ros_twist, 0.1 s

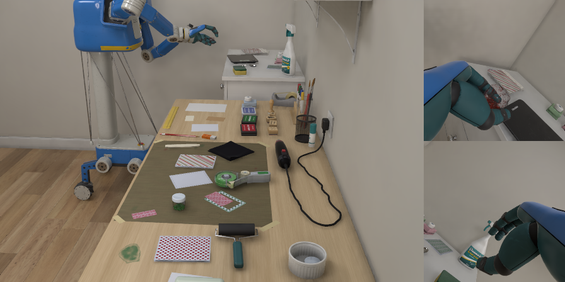R 600 -186 295, 76 20 -61, 59 16 79, 45, tips 15 17 124, 21 76 126, 5 77 126. L 570 195 214, 93 -20 -32, -21 -98 0, 9, tips 18 -28 124, 16 -58 124, 7 -46 61. Base. Camera 839 -2597 693, -9 92 -38, 100 10 0

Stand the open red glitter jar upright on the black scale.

right_twist: {linear: {x: 0.000, y: 0.000, z: 0.000}, angular: {x: 0.00, y: 0.00, z: 0.00}}
right_gripper: {position: 0.045}
right_thumb: {thumb_x: 0.000, thumb_y: 0.000, thumb_z: 0.000}
right_index: {index_x: 0.000, index_y: 0.000, index_z: 0.000}
right_middle: {middle_x: 0.000, middle_y: 0.000, middle_z: 0.000}
left_twist: {linear: {x: 0.000, y: -0.004, z: 0.001}, angular: {x: 0.00, y: 0.00, z: 0.00}}
left_gripper: {position: 0.000}
left_thumb: {thumb_x: 0.000, thumb_y: 0.000, thumb_z: 0.000}
left_index: {index_x: 0.000, index_y: 0.000, index_z: 0.000}
left_middle: {middle_x: 0.000, middle_y: 0.000, middle_z: 0.000}
cmd_vel: {linear: {x: 0.000, y: 0.047}, angular: {z: 0.00}}
